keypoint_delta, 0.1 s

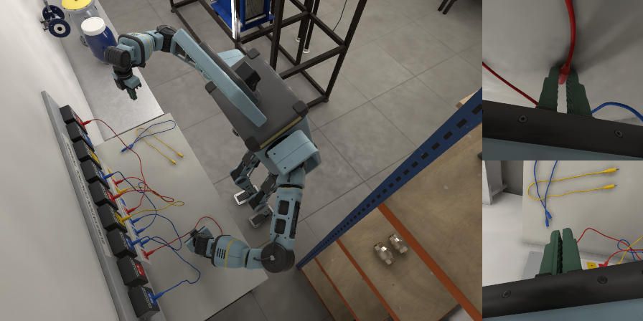R -482 987 850, -4 100 -7, 83 0 -56, 3. L -224 1332 326, -34 85 40, -75 0 -66, 12. Base. Camera 2128, -1 88 47, 100 1 0

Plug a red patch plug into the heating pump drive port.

R500500500496499503503499498 L501502501510500509492500493 B500500500
